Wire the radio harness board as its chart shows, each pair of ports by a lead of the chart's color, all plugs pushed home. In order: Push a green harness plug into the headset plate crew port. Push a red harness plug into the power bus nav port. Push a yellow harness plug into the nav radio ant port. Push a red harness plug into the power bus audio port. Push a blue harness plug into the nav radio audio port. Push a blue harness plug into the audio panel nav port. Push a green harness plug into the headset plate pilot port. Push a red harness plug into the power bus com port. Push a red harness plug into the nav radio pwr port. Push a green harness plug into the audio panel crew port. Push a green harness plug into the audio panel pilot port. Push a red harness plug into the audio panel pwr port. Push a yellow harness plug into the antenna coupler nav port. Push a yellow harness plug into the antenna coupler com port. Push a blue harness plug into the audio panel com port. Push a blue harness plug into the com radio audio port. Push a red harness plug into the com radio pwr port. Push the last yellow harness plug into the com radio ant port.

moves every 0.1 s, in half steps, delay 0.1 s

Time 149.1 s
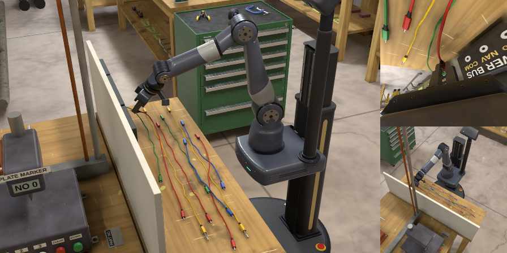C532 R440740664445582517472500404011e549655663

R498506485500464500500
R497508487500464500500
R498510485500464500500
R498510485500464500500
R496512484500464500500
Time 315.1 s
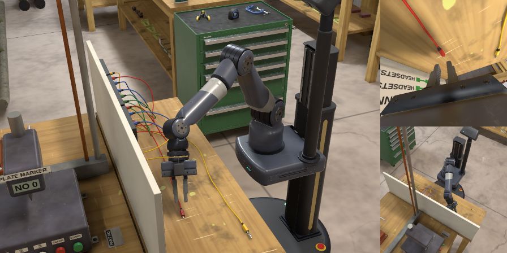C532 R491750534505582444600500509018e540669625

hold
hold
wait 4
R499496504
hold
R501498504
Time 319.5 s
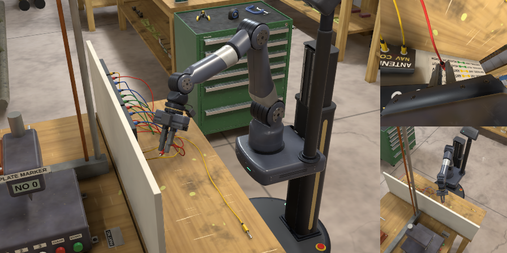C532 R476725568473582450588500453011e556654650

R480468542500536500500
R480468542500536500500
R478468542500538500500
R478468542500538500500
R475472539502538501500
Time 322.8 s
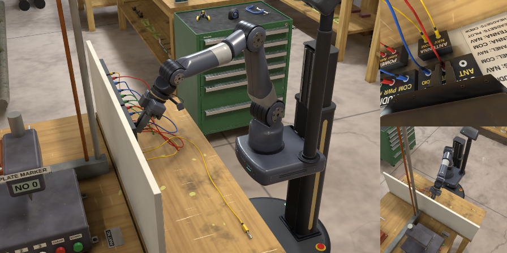C532 R453713585445581481534500406011e552656647

R503498503500500500507
hold
hold
R511494505501498498500
R526486511501494498500
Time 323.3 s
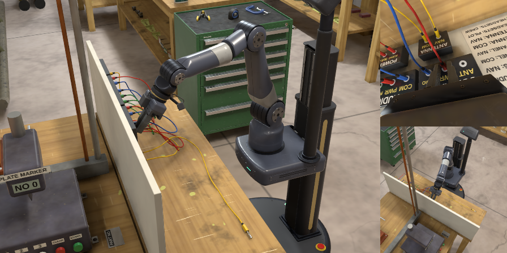C532 R454713585445581481534500406018e553656647

R549478519500490500500
R571472528500484500500
R589472532500476500500
R596476534500472500500
R603482534501470498500
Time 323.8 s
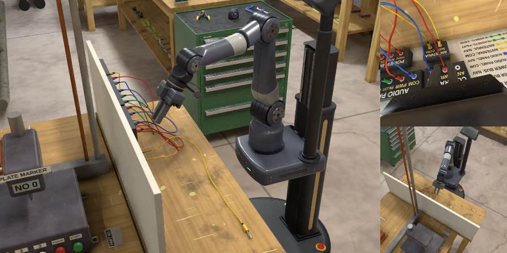C532 R471707591449581473548501412018e566652657

R606486531501466498500
R598498512501464498500
R589512485501462498500
R573528453501462498500
R557540428501462498500
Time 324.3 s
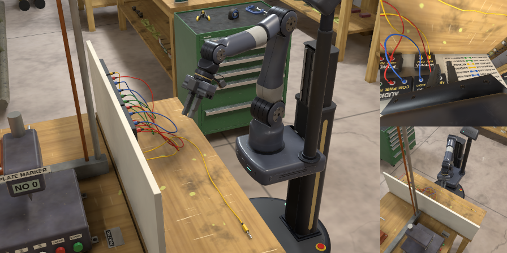C532 R498707592461582458574501432018e584651672

R544550413500464500500
R538552407498464499500
R538552405499466498500
R536552406501466498500
R536552406500466500500
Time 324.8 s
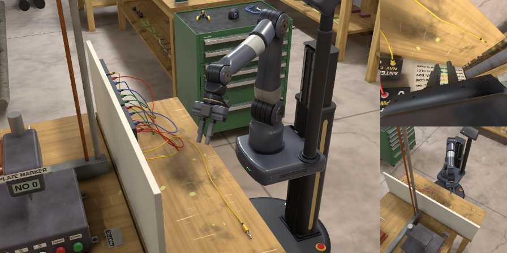C532 R509719571475582448590500457018e575651665

R538552407498464499500
R540552407498464499500
R542552408498464499500
R543550408498464499500
R547550411498462499500
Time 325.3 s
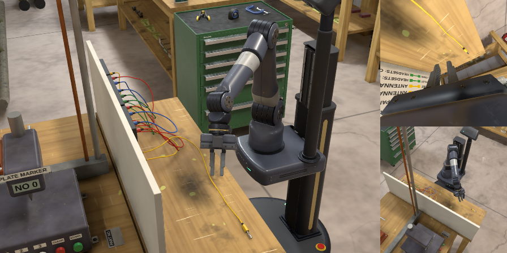C532 R520734543495582443600500492018e564653646

R552548417498460499500
R557546420500460500500
R554540430500464500500
R552536439498468499500
R544528454498472499500
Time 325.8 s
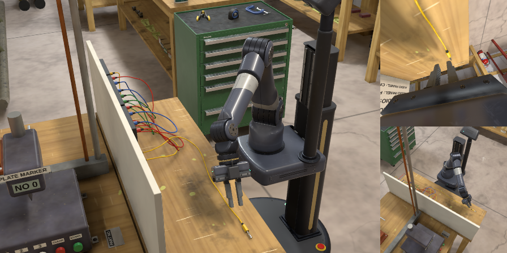C532 R535747521515582445596500527018e558662626

R531518471498480499500
R518508486498490499500
R507502496
hold
R499498502
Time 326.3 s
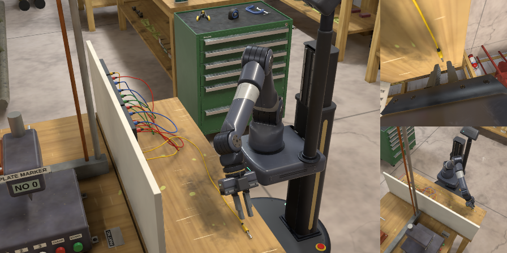C532 R541751515522582447592500539018e557666618

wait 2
R498512499500504500500
R497528497500506500500
R497540497502506501500
R496540499500504500500
R498534501
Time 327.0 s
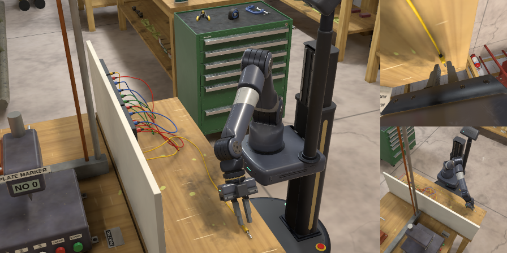C532 R540757514520582447593500535018e556668616

R499520502500502500500
R501508502
hold
hold
R501502502501500498496
hold
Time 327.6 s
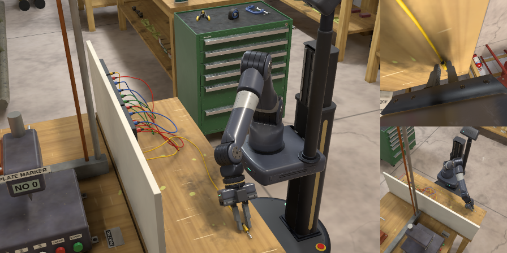C532 R540761514519582446594501534018e556669614

hold
hold
R503502503502498501485
hold
R503502503500500500500
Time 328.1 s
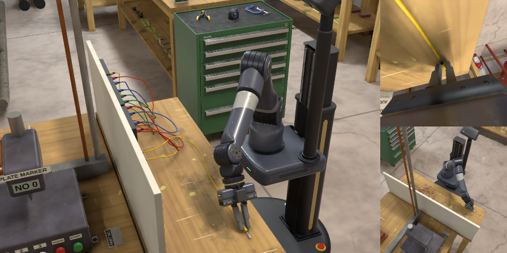C532 R539761514520582446594500535012e555669614

hold
hold
hold
R501484502501502498500
R498464506501508498500
R483444516500518500500
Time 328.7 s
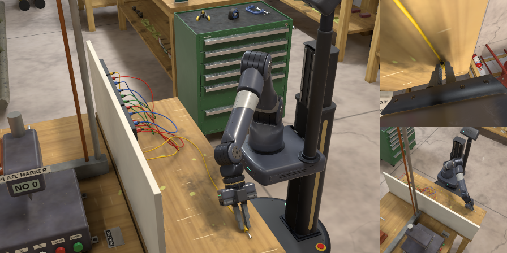C532 R540760514520582446594500534011e556669614

R469438531500526500500
R453442545500532500500
R442454555502536501500
R439460558502538501500
R439462558499536502500
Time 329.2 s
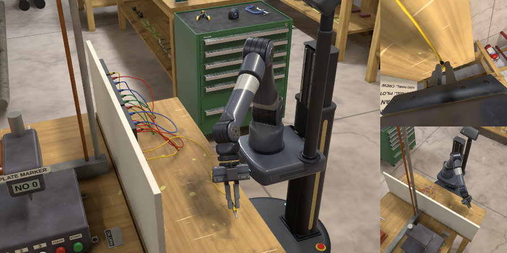C532 R532747522508582443599499512011e558661627

R439460558499536502500
R436458559500538500500
R436460559500538500500
R438460560502536501500
R440460560502538501500
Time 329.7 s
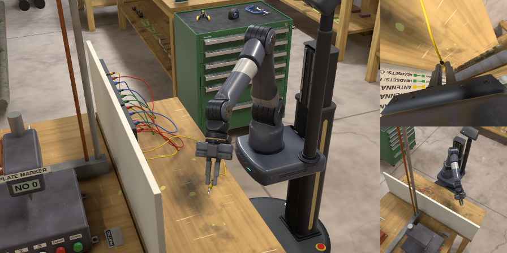C532 R513735539485582444597500474011e561655640

R440460560499538502500
R440462560499536502500
R438462562500536500500
R440460560500536500500
R440458562502538501500
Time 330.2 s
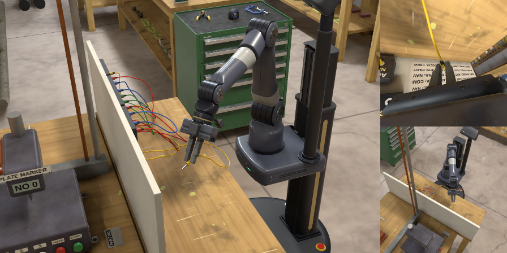C532 R496724556467582453582500442011e564653649

R440460560502538501500
R440462562500536500500
R441464559499536502500
R440470552501536502500
R443486534502534501500
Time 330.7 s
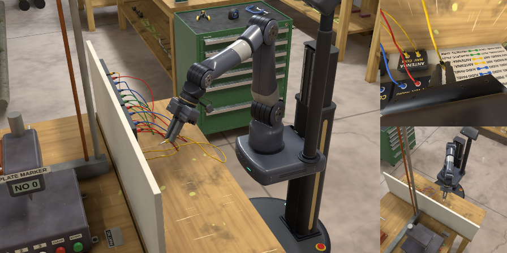C532 R481715571454582465560500420011e564652653

R450500517500530500500
R463506507500522500500
R477506502500512500500
R489502501499506502500
R498500501
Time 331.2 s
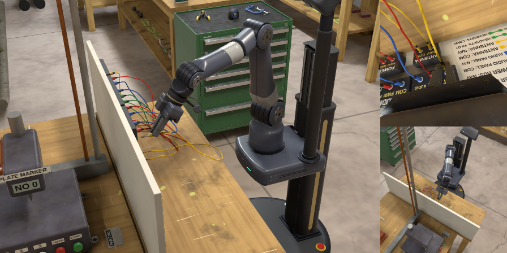C532 R467713577446582480536500407011e559654648

hold
hold
hold
R492500498
R483500495
R481500495
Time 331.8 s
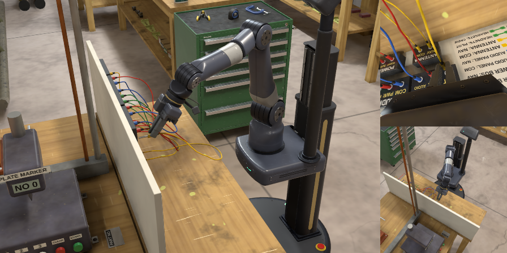C532 R466713576445581480535500406011e558654647

R483498495
R481498495
R477498492
R475498491
R473498491498500499500
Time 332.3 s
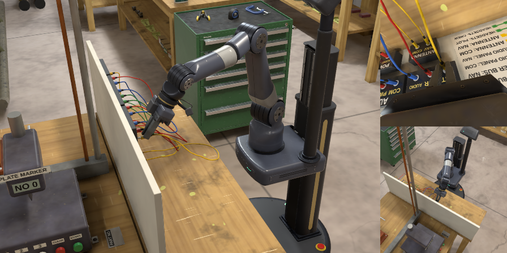C532 R460713574446582481534501406011e554656644

R475498491
R475500491
R483500493
hold
hold
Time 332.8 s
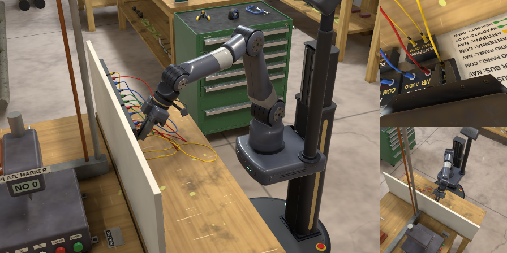C532 R457713573447582481534500406011e550658642

R498498499
R504498501
hold
R504498501
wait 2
R504498501500498500514
R504498501500498500507
hold
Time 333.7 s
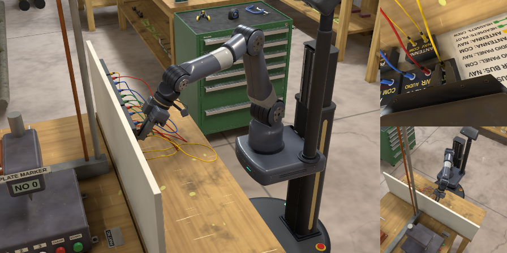C532 R457713573446582480534500406011e551657642

hold
hold
hold
R503498503500500500500
hold
R509494506
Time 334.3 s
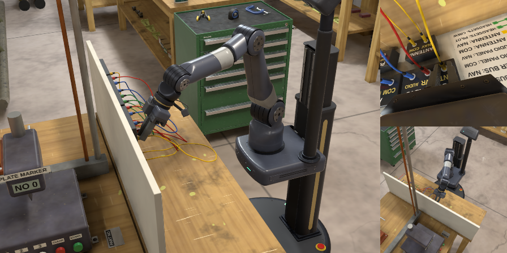C532 R457713573446582480535500406018e551657642

R524488513
R541474524
R555460535
R556448552501500498522
R552438570
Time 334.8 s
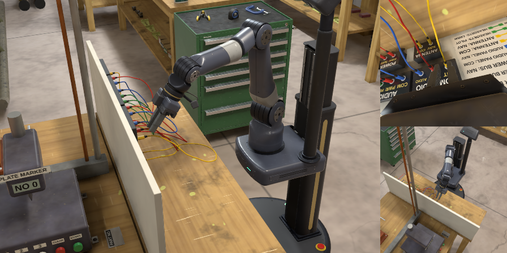C532 R467707579446582480535500406018e558654648

R539438579
R532440587
R523446591500502500500
R516454595
R505462603500504500500
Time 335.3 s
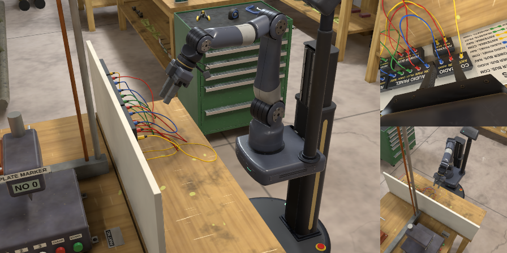C532 R476691602446582480534500406040e574651663

R494472606
R484482604501504498500
R476488603
R472494604502504501500
R472496604502504501500
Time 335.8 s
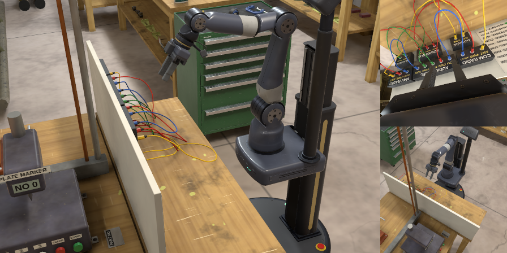C532 R473685630446582481532499405040e584651668

R472496604500504500500
R469494606500506500500
R470494604502506501500
R470496604502504501500
R469496606502504501500
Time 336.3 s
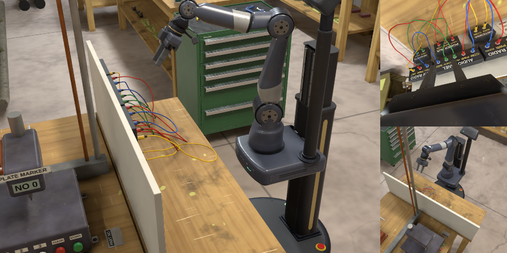C532 R466684656445582483528499404040e582651665

R472496604500504500500
R472496604500504500500
R471496606502506501500
R470496604502506501500
R470494602
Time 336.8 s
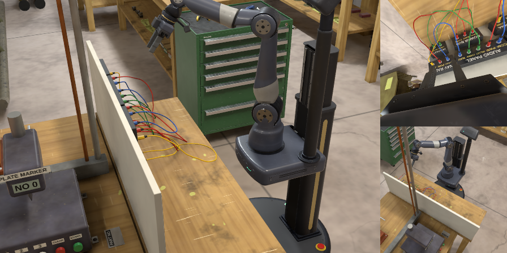C532 R458683686445582486525500403040e570651668

R473494598500504500500
R475496591
R481498571502504501500
R487498548
R493496527
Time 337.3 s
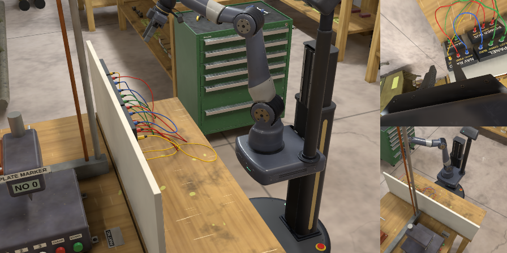C532 R451682712445582488521500402040e555654677

hold
hold
hold
hold
R502500501
hold
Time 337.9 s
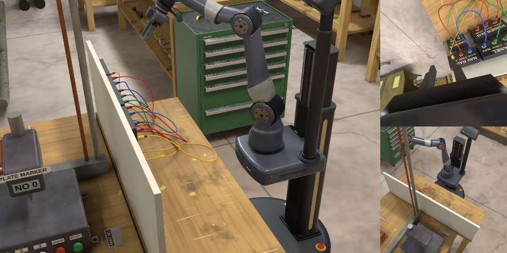C532 R450681714444582488521500402040e553655679

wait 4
R501500496
hold
R501500498
hold
hold
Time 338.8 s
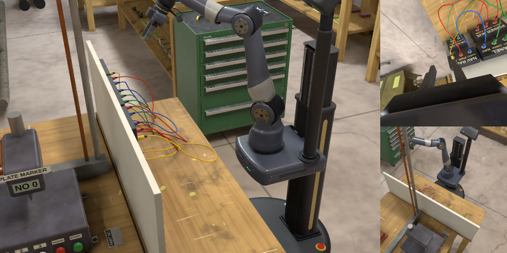C532 R450681714444582488521500402040e554654679

hold
hold
hold
hold
hold
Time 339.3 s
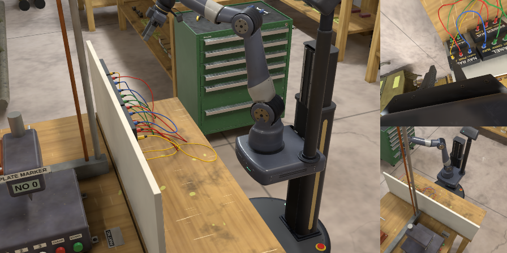C532 R450682714444582488521500402040e554654679

hold
hold
hold
hold
hold
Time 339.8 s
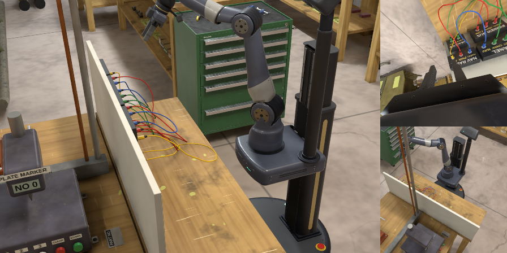C532 R450682714444582488521500402040e554654679

done
